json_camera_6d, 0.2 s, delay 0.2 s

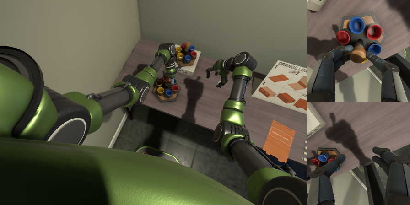R 360 -133 876, 2 40 92, 70 65 -30, 63, tips 0 -40 145, 12 40 147, -12 39 147. L 98 -151 986, -2 33 94, 41 86 -29, 27, tips 0 22 146, 12 -21 146, -12 -22 146. Base. Camera 1816, 0 -39 -92
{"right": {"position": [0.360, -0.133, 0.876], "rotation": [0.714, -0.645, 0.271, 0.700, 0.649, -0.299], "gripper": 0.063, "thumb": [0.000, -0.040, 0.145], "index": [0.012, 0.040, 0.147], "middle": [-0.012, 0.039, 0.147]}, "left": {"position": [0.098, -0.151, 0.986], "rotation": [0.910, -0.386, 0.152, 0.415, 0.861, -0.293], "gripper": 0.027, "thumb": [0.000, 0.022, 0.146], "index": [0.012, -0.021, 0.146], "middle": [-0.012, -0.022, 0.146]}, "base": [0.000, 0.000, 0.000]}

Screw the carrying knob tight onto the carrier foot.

{"right": {"position": [0.360, -0.133, 0.877], "rotation": [0.714, -0.645, 0.272, 0.700, 0.649, -0.299], "gripper": 0.063, "thumb": [0.000, -0.040, 0.145], "index": [0.012, 0.040, 0.146], "middle": [-0.012, 0.040, 0.147]}, "left": {"position": [0.096, -0.150, 0.988], "rotation": [0.917, 0.364, -0.160, -0.397, 0.864, -0.310], "gripper": 0.012, "thumb": [0.000, 0.013, 0.143], "index": [0.012, -0.015, 0.144], "middle": [-0.012, -0.016, 0.144]}, "base": [0.000, 0.000, 0.000]}
